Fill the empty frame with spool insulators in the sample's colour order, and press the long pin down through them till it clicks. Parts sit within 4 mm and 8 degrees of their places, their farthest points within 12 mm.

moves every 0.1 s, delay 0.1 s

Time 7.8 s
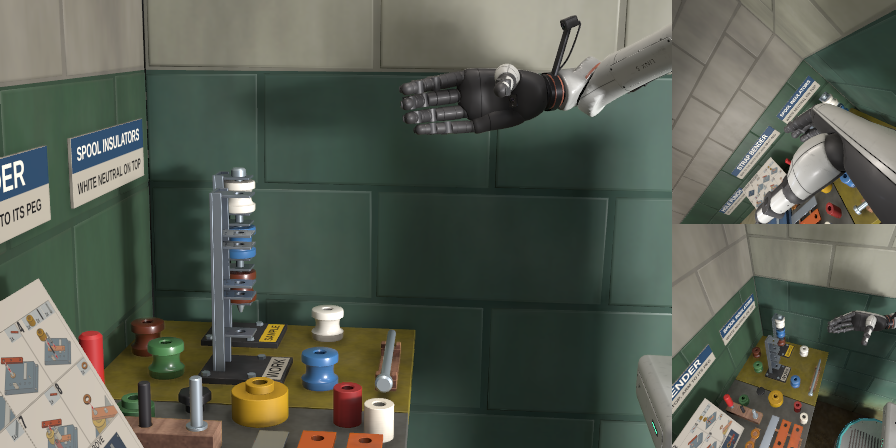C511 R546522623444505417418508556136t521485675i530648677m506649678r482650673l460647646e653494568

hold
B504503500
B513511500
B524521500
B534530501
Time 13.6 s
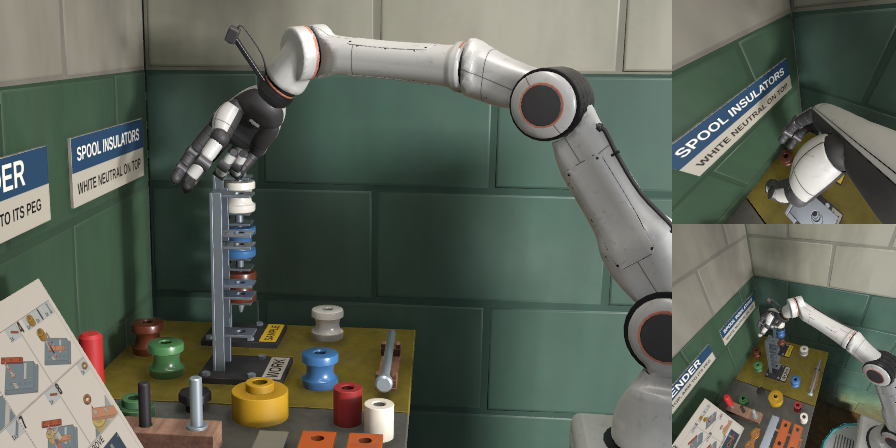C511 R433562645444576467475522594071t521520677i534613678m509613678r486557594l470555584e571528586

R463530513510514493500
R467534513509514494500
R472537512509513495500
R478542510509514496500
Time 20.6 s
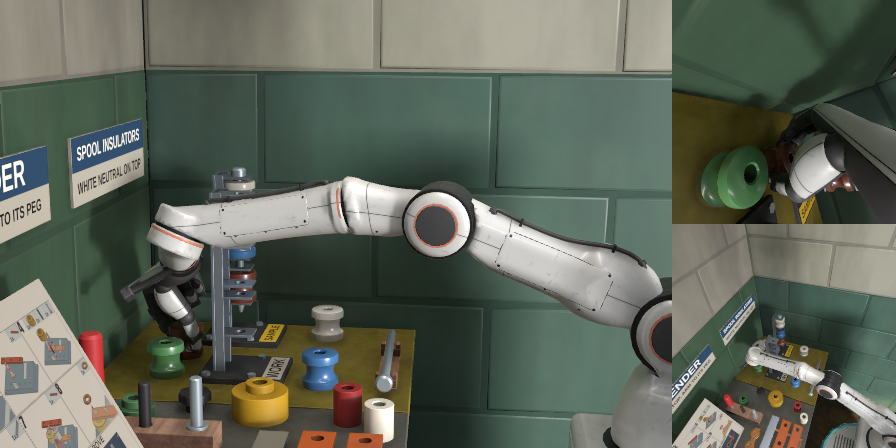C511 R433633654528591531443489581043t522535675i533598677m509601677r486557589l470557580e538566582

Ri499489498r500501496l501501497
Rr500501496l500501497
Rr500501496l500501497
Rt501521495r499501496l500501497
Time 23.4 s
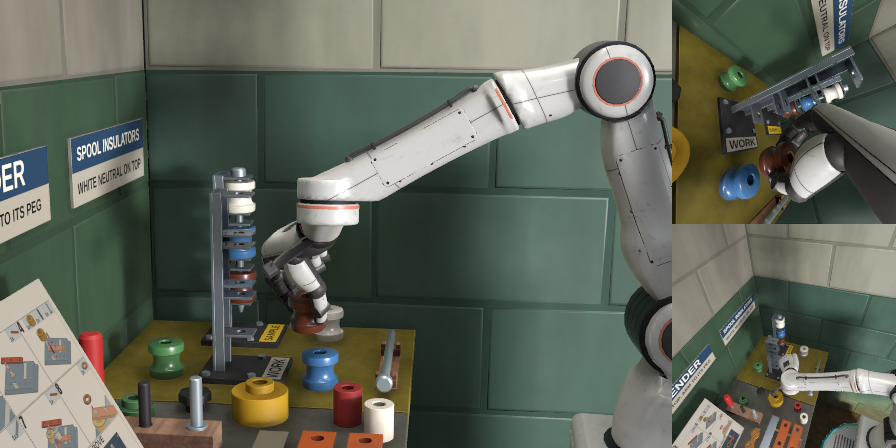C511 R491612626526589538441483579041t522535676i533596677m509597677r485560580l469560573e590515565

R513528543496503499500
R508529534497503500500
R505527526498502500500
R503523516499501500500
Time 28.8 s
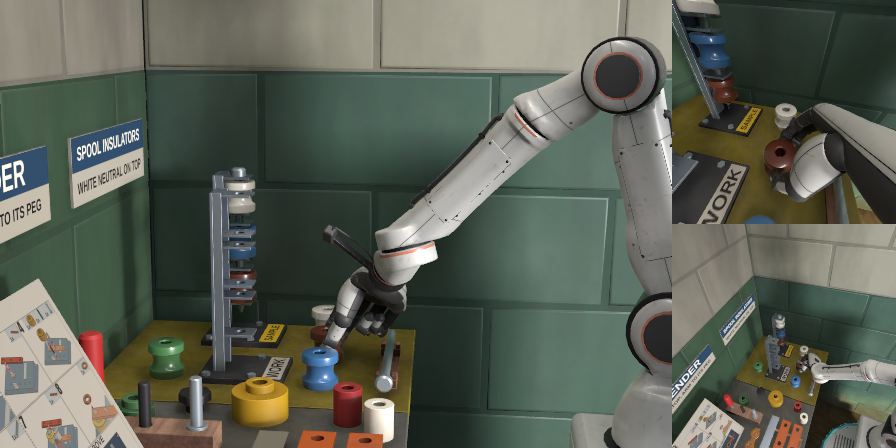C511 R498633646451586511521499598044t521536675i534602678m509600677r486557587l470557578e597513571

Rr500501496l500501497
hold
R501497500r499501497l500501497
R502492500
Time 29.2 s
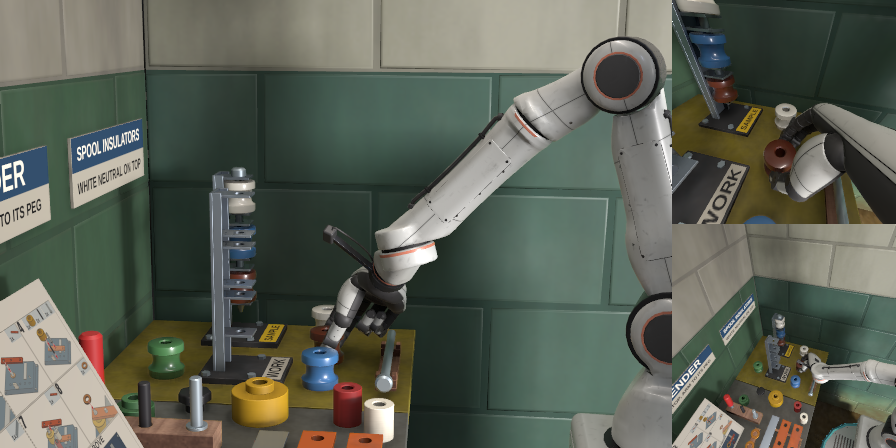C511 R498633646451586511521499598044t521536676i534602678m509600677r486558583l470558575e597513571

R499484497500500502500r499502498
R494477491502499504500
R487472484504499506500
R480471477504499507500r500502499
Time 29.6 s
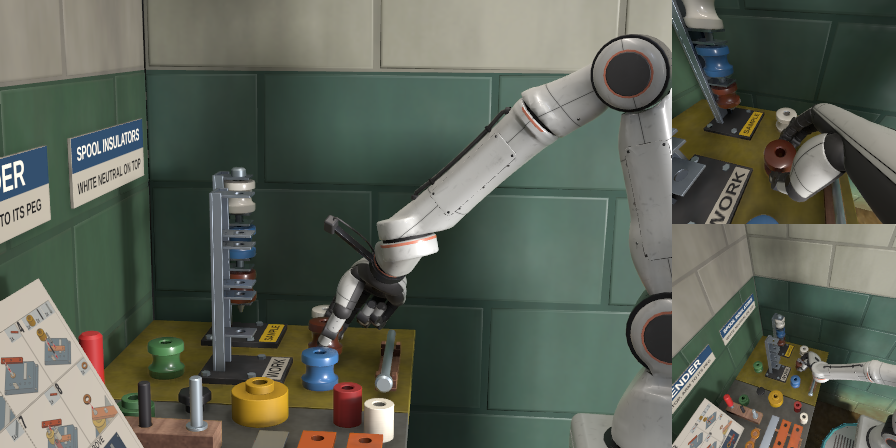C511 R497627644448585512520499598044t521536676i534602678m509600677r486560580l469559573e601512569

R477474475503499509500
R479480475503499510500
R485487479502500509500
R490493483501500508500
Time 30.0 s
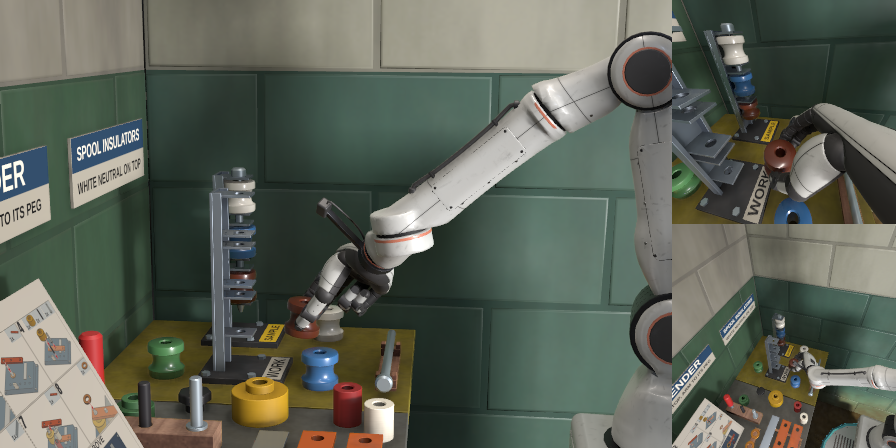C511 R486616633437576516520495598044t521536676i534602678m509600677r486561580l469559572e604512565

R493497490500499506500
R494499497
R496499500
hold
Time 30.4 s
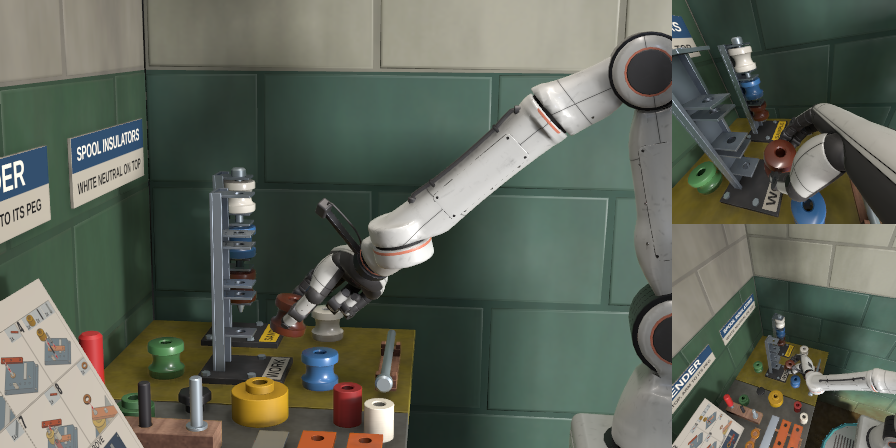C511 R482615630432572517520496598044t521536676i534602678m509600677r486561580l469559572e602512565

hold
hold
R495499500498500500500
R490499499496500500500
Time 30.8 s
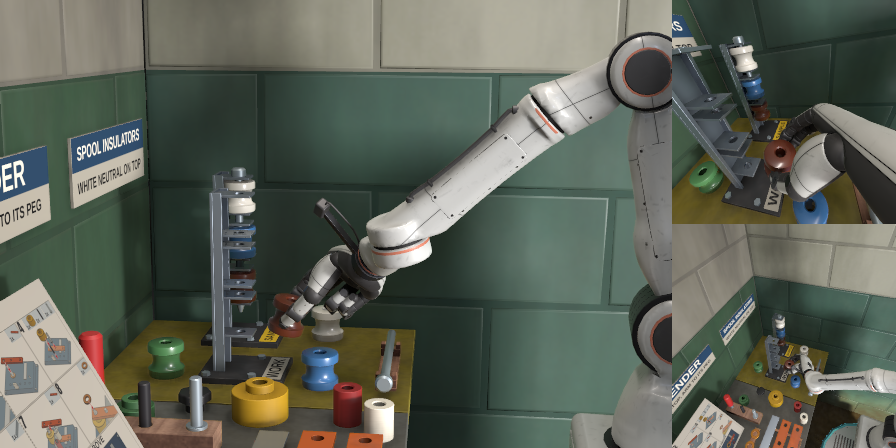C511 R481615630432572515520497598044t521536676i534602678m509600677r486561580l469559572e602512565

R488499500496499500500
R489499501498499499500
R491499501500500495500
R492498501500500492500t504521495
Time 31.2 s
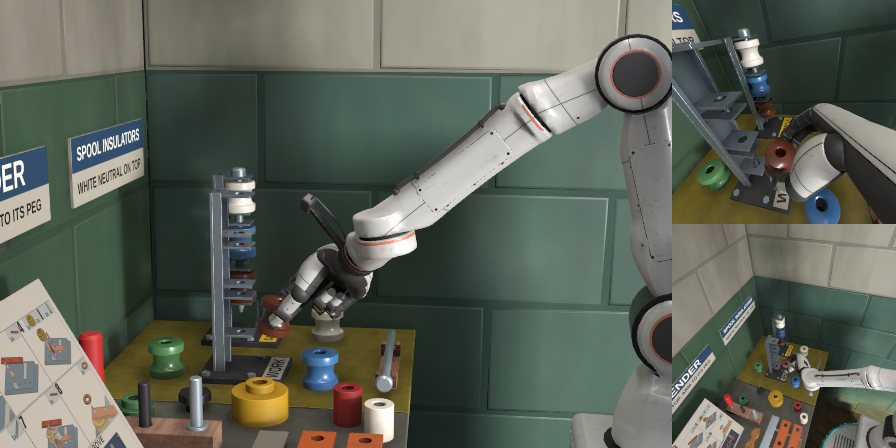C511 R476615630435575513519500598044t521536676i534602678m509600677r486561580l469559572e598513566

R493498501499500489500
R493497501499500487500
R492496500499500488500
R492496500499500492500
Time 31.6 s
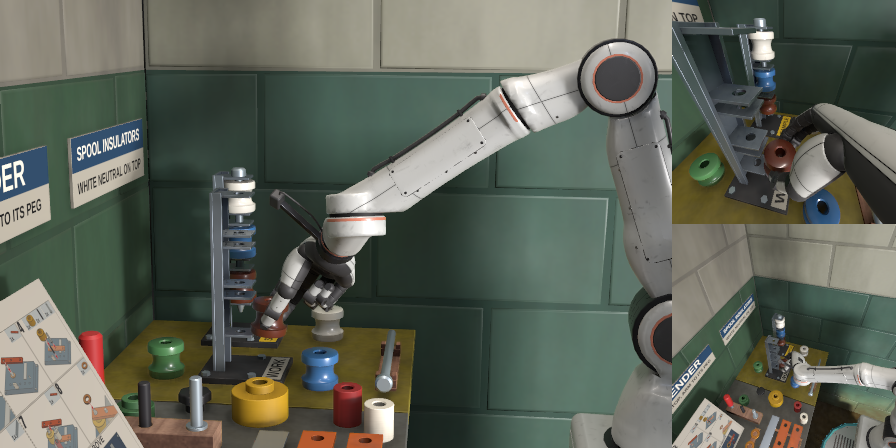C511 R473615630449585511519499598043t523536676i534602678m509599677r486561580l469559572e592514567

R493497500499500496500
R495497501500500498500
R498498501
R500498500t501521495i498486497
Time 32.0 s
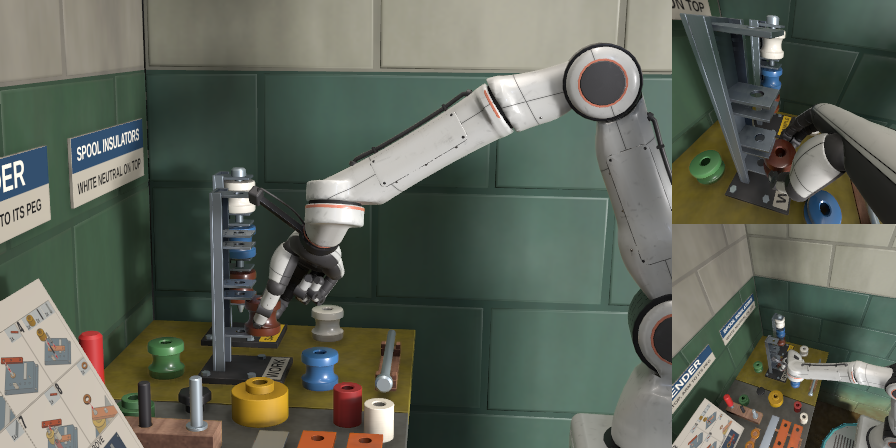C511 R471615630453588511519498598043t523536676i534602678m509599677r486561580l469559572e589516568

R501498500
hold
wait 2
R496498500
R490498501
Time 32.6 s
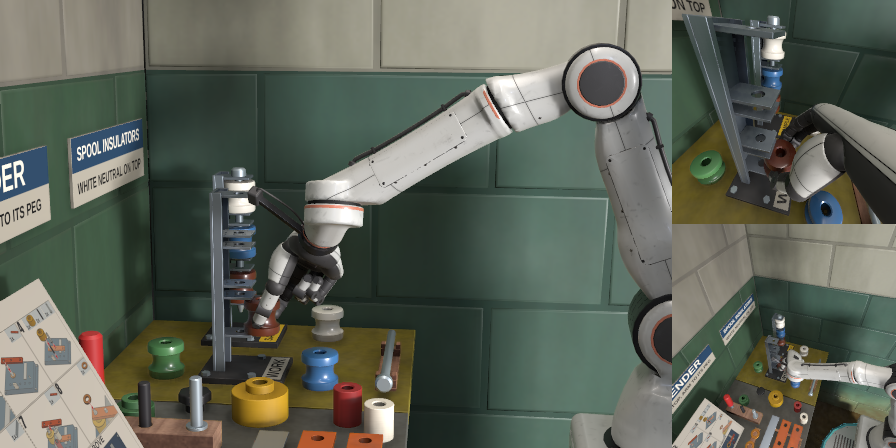C511 R470614630453588511519498598043t522536676i533602678m508599677r486561580l469559572e588516568

R486499501
R486499501
R487499501
R488499501
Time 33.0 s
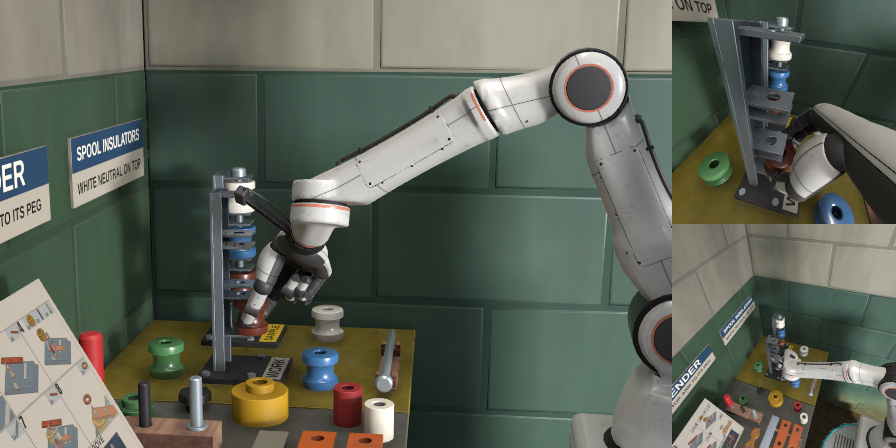C511 R464614631453588511519498598043t522536676i533602678m508599677r486561580l469559572e583518569

R493499501
hold
hold
R502500500t500516497i499490498m500494498
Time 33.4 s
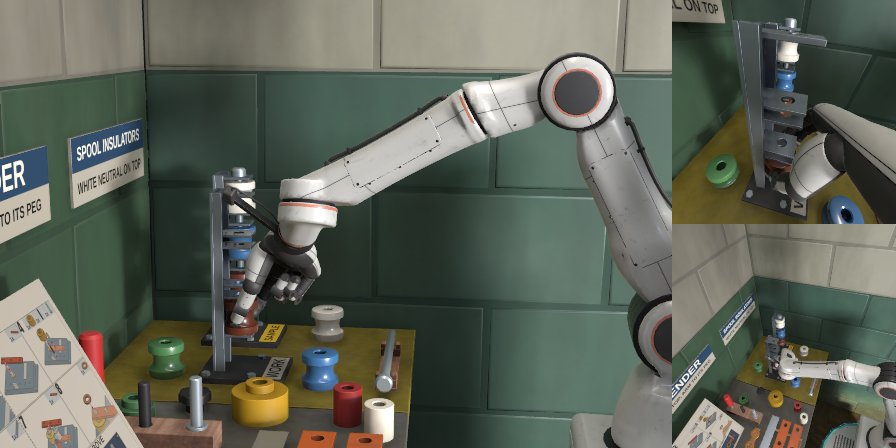C511 R461614631453588511519498598043t522536676i533602678m508599677r486561580l469559572e581519569

Rt500505499i500496499m500498499
R501500500499500500500t500499500i500501500m500501500
Rm500501500
Rt500499500i500502500m500502500
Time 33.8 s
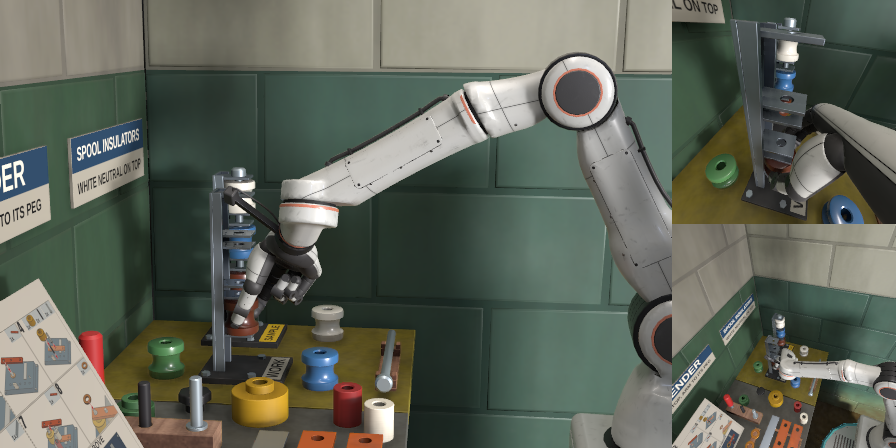C511 R461615631453588510519499598046t522534676i533603678m509600677r486561580l469559572e581519569

Rt500498500i500502500m500503500
Rt500493500i500506500m500507500r500499502l500499502
Rt500492500m500507501r500500505
Ri500502500r500497508l501497507
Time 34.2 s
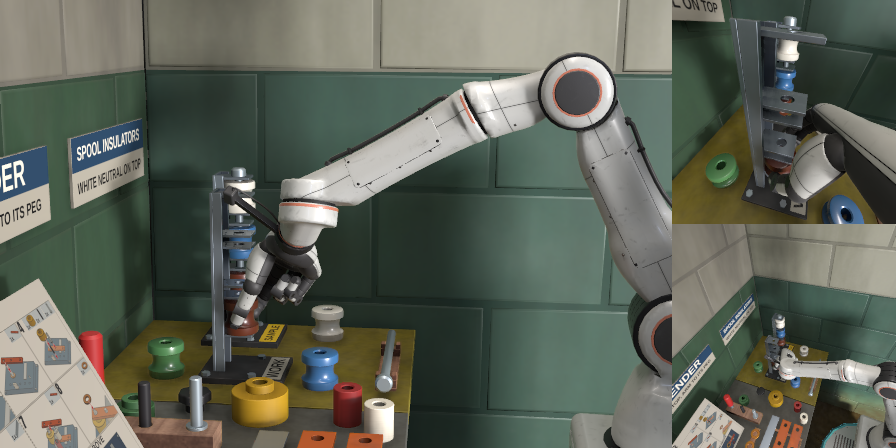C511 R461615631453588510519499598056t522529676i533608678m509605677r486561581l469558574e581519569

Rt500496501r500499504l501498505
Rr500496506
Rr500497505l500500502
Rl500500502
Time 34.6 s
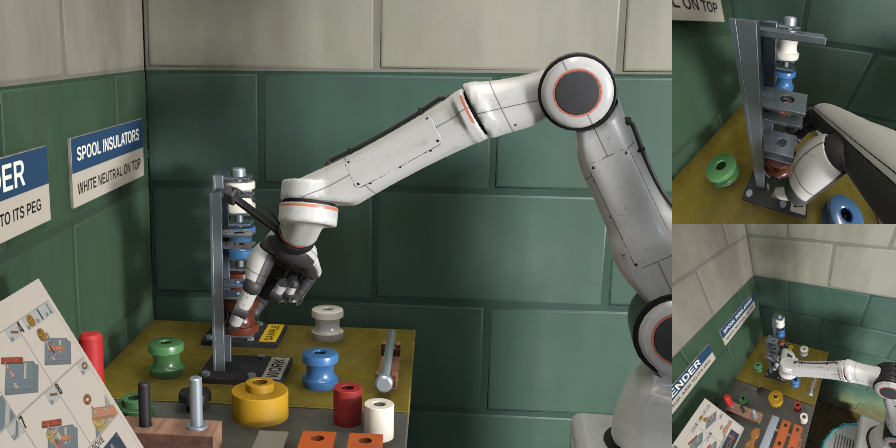C511 R461615631453588510519499598063t522524677i533609678m509608678r486557589l469556579e581519569

Rr500500503l500500502
Rr500501502l501500502
R502499500t500498500i500503500m500503500l501500502
R507498499t500496500i500505500m500505500l501500502
R513498499l500500502
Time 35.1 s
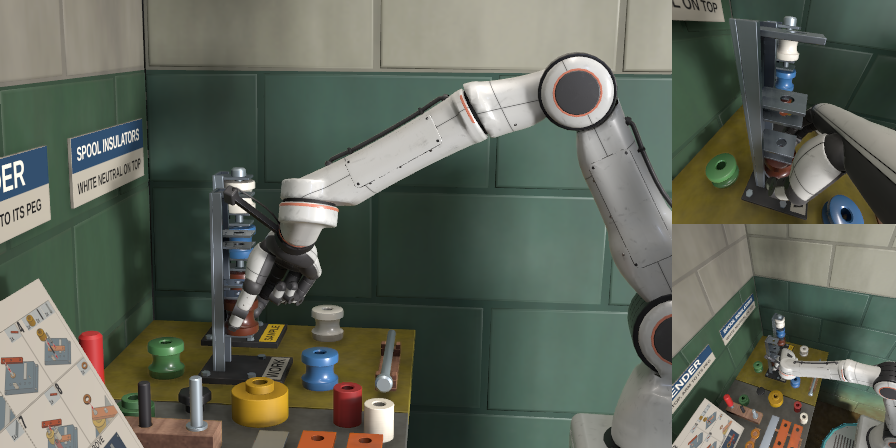C511 R462615631453588510519499598064t522524677i533609678m509609678r486557593l470556582e581519569

R521497498
R529498497
R537499492500500502500
R541501487500501503500
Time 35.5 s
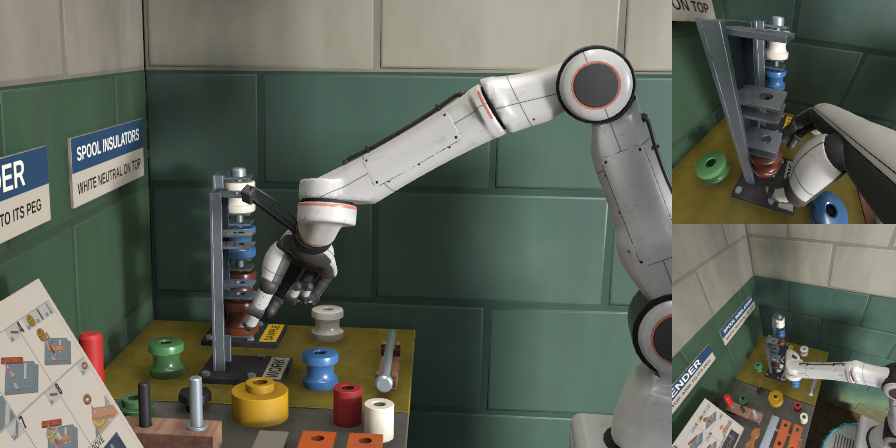C511 R472614630452587510519499598072t522520677i533613678m509613678r486557594l469556584e592514567

R543503482500501504500l501499501
R544504479500501504500
R541506479500500503500
R536508482500500502500
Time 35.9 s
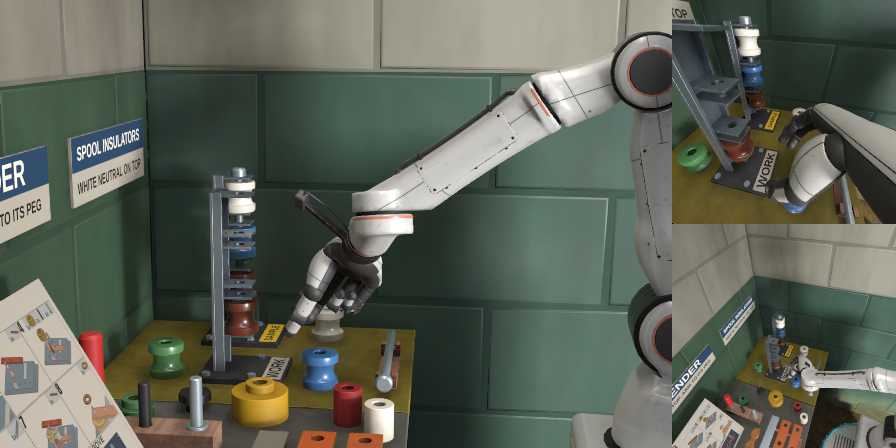C511 R490615622447584511520499598072t522520677i533613678m509613678r486557594l470555585e610511562

R527511487499501502500
R520512491499501502500
R513510495500500501500
R507507498
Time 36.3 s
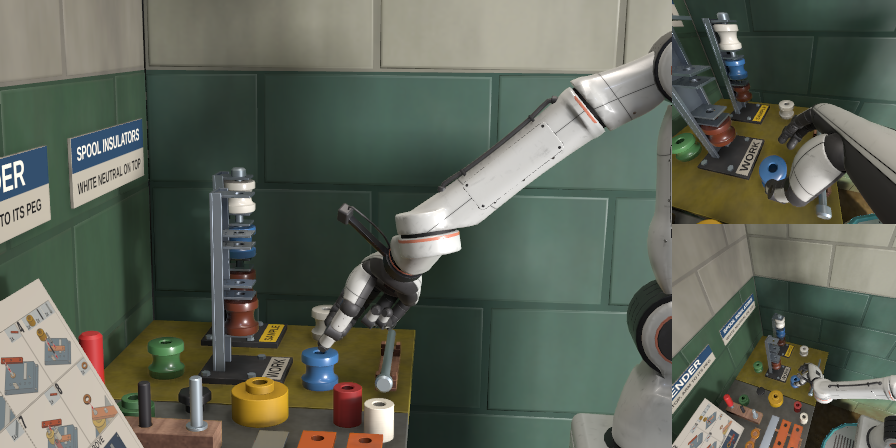C511 R501620616444582512521500598072t522520677i533613678m509613678r486557594l470555585e617510561

R502503499500500500500
hold
hold
hold
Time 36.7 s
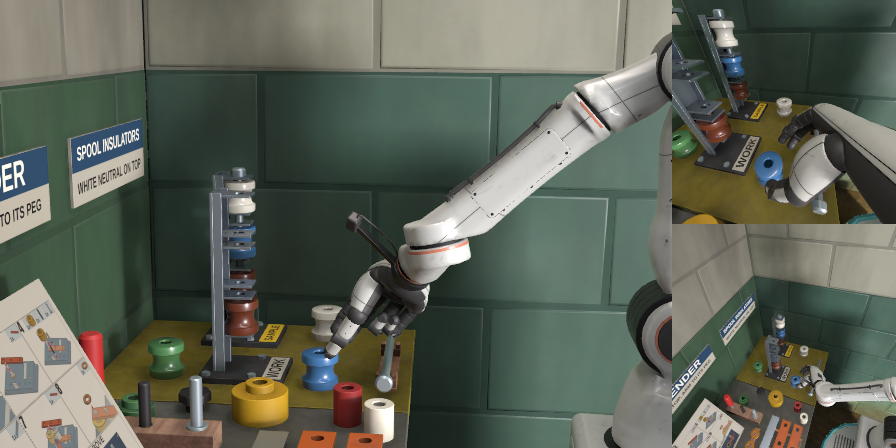C511 R501621616443581512521500598072t522520677i533613678m509613678r486557594l470555585e617510561

hold
hold
R500500501
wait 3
R498503501
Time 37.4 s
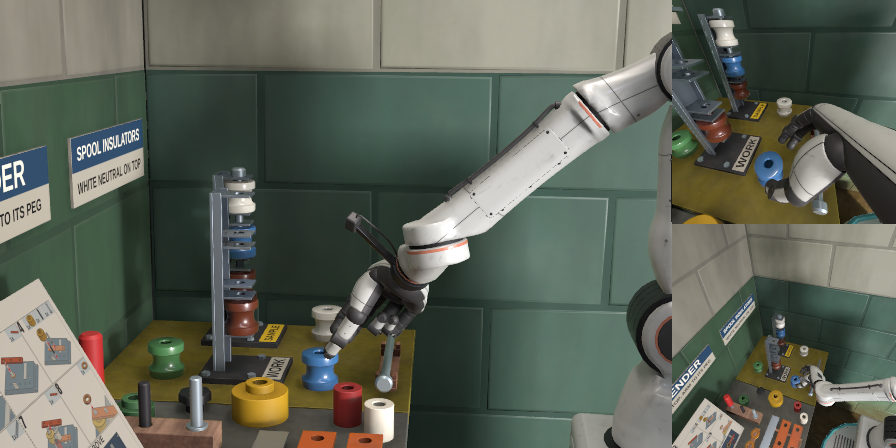C511 R501621616443582512521500598072t522520677i533613678m509613678r486557594l470555585e616510561

R495508501
R492515502
R491519503
R490519503
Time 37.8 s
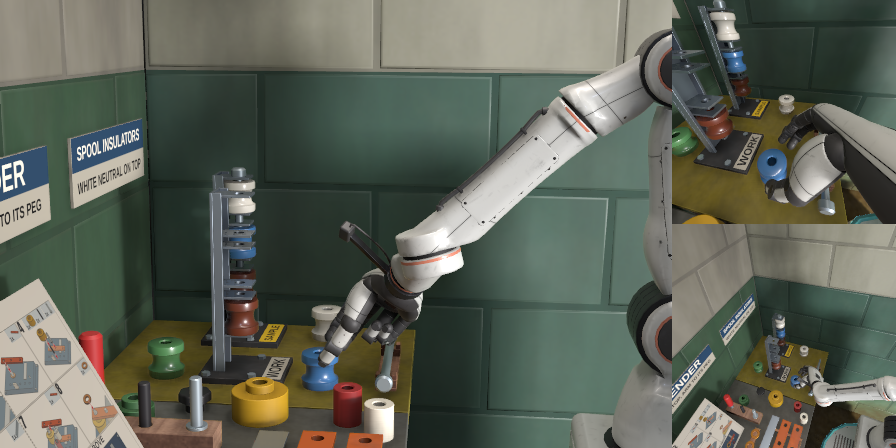C511 R498627617443582512521500598072t522520677i533613678m509613678r486557594l470555585e609511562

R491517502t500503500i500497500m500497500
R494511501t500509500i500492500m500492500
R497506501t500512500i500488500m500488500
R499502500t500501499i500500501m501500500
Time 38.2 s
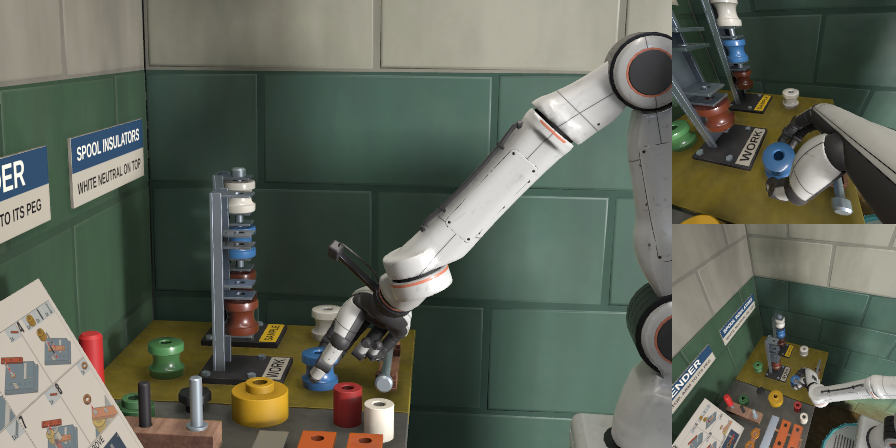C511 R495632618443582512521500598061t522525677i533608678m509608678r486557594l470555585e602512564

R500501500t500506499i500497500m500497499r500500499l500501498
Rt501515497i499493499m500493498r500500496l501500496
Rt501518497i499490498m500490498r500500496l501501496
Rt501519496i499491498m500491498r500500496l501501496
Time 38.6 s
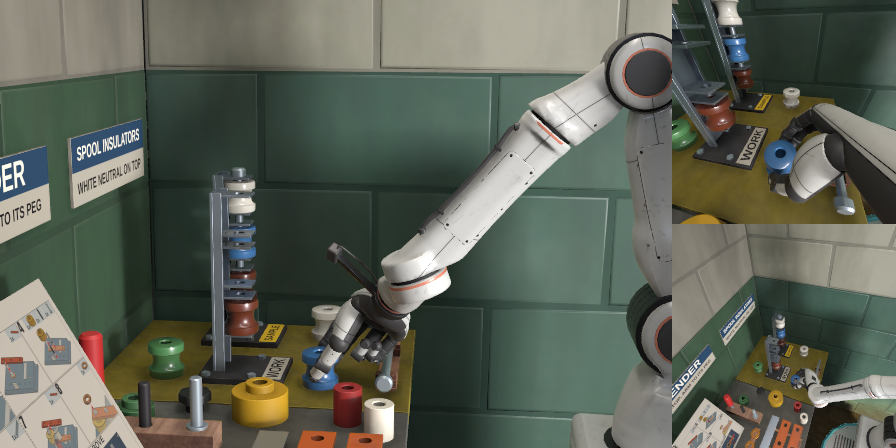C511 R494633618443581512521500598046t522534676i533602678m509601677r486557590l470556581e601512564

Rt502520496i499489498r500500496l501501496
Rt502521496i499488498m499490498r500500496
Rt502521495i499487498m499489498r500501496l500501497
Rr500501496l500501497
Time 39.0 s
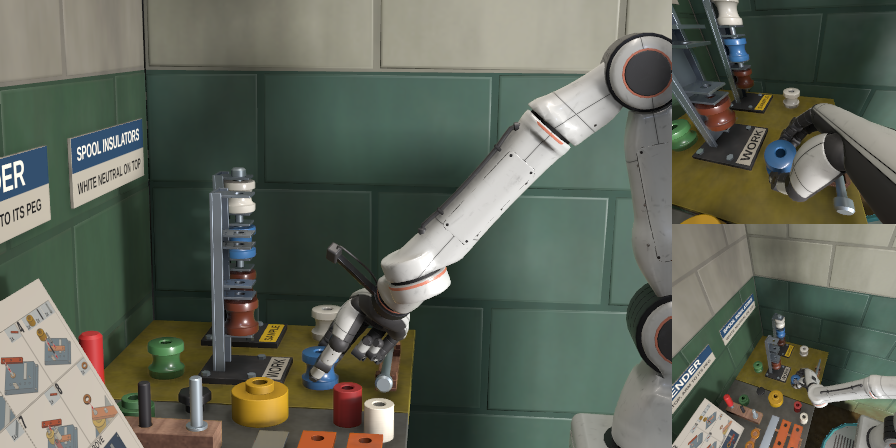C511 R494633618444582512521500598045t522535676i533602678m509600677r486557585l470557577e601512564

Rr499501496l500501497
R501499500r499501497l500501497
R502495500
R502488501r500502498l500501498
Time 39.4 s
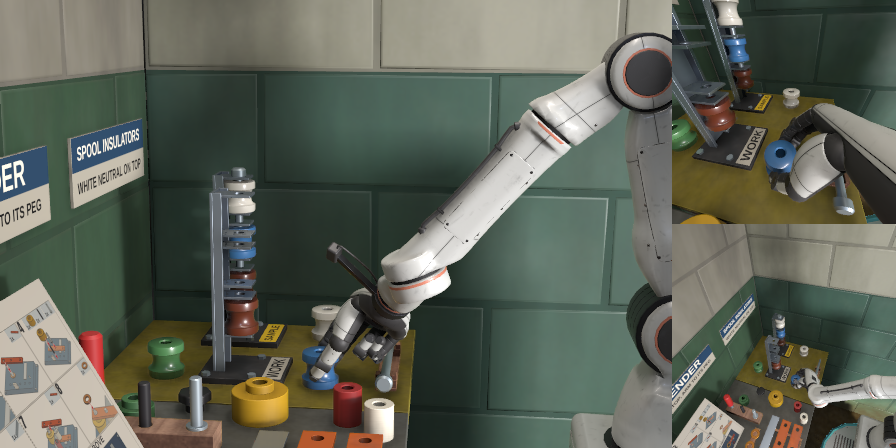C511 R495633617444582512521500598045t522535676i533602678m509600677r486558581l469558574e601512564

R500476503501500502500
R498466505502499504500
R495458509502499505500r499502499
R491455514503500505500
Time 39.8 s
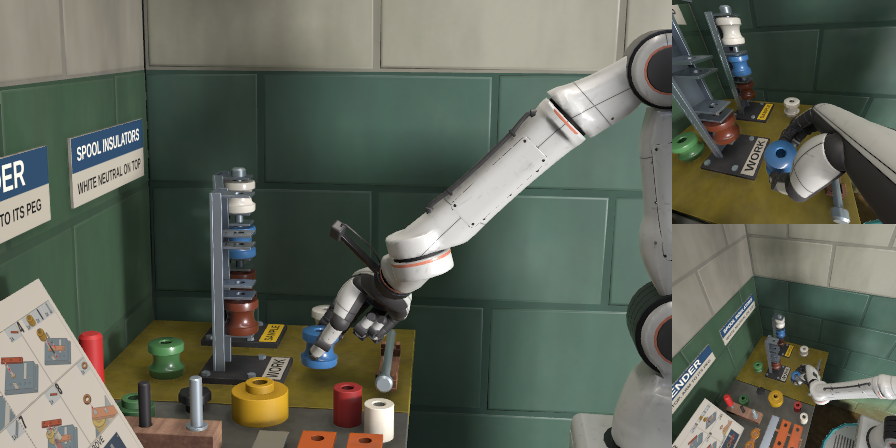C511 R494622619441579513520499598045t521535676i533602678m509600678r486559580l469559572e608511563

R487456515503500506500
R486458515503500508500
R487461514503500508500
R489467512502500508500
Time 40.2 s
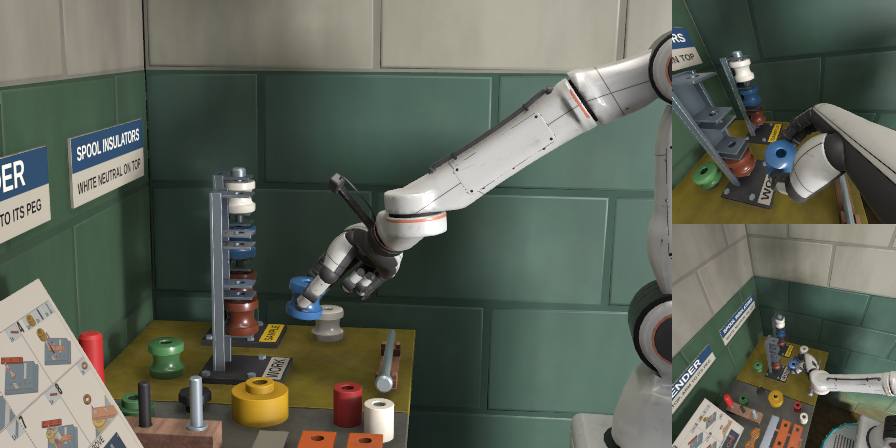C511 R488603626433573516520497598045t521535676i533602678m509600678r485561579l469559572e615511562

R489475510502500508500
R489482507502500507500
R491491504501500504500
R493495501
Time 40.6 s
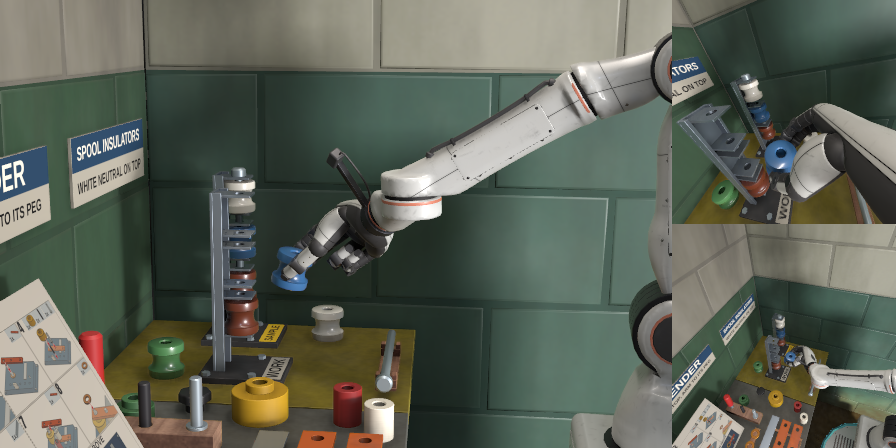C511 R483593630427566518520496598045t521535676i533602678m509600678r485561579l469559572e616510561

R497498500
hold
hold
R501499500
R500499500
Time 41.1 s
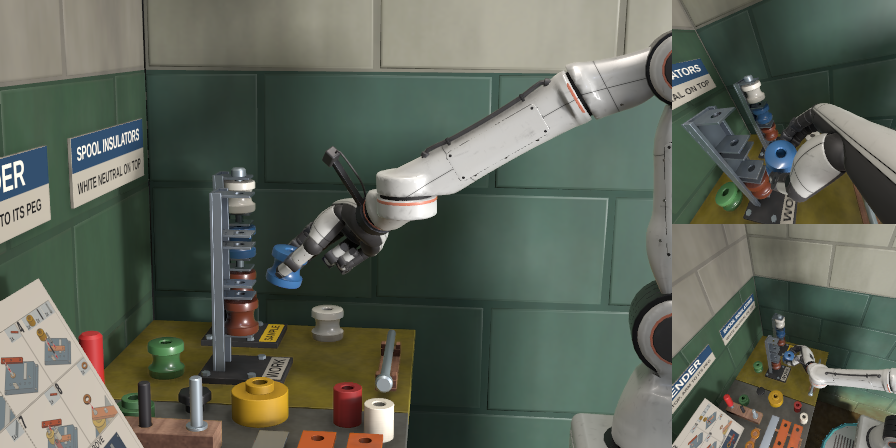C511 R481593630426565518520496598045t521535676i533602678m509600678r485561579l469559572e614511562

R496498499497503499500
R491497498494506498500
R488497499495505498500
R488499500498502498500
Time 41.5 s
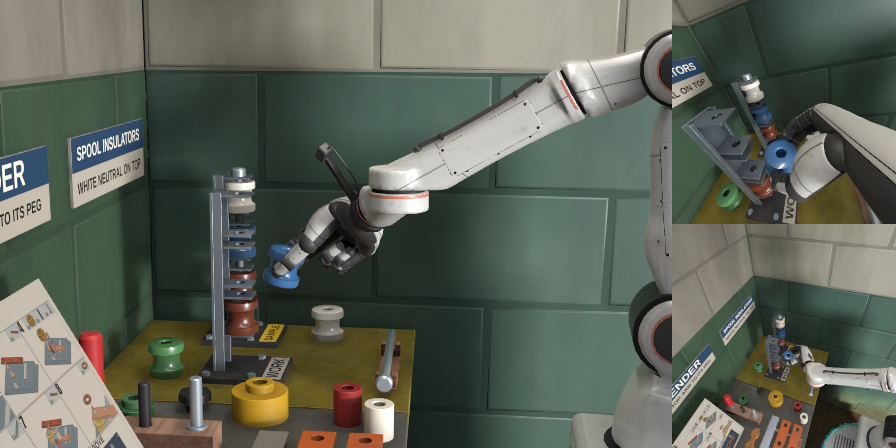C511 R479593630428567518525500597045t521535676i533602678m509600678r485561579l469559572e611511562

R491499501500500495500
R493499501500499492500
R493498501499500489500
R493498501498500487500
